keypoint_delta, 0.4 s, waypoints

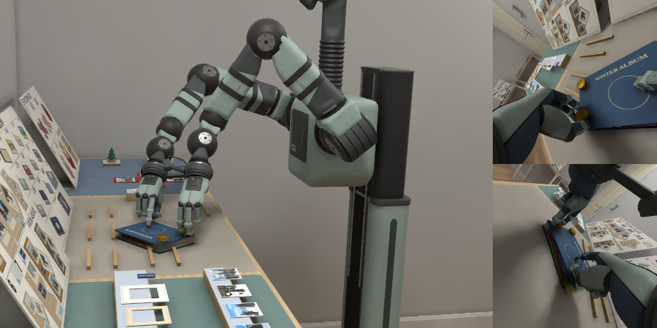R -211 453 1526, -3 98 -21, -13 -21 -97, 0, tips 28 66 79, 24 94 101, 5 34 54, -8 31 49. L -115 435 1429, 1 100 3, 12 -3 99, 11, tips 16 -25 104, 22 -50 105, 4 -49 104, -8 -34 51. Base. Camera 469, 1 19 98, 100 -3 0

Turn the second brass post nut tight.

R499507498501501506501502506t499501500i500498501m500500500r500500500 L495500500494501485494500507t501465483i494516493m501516493r500499497 B500500500
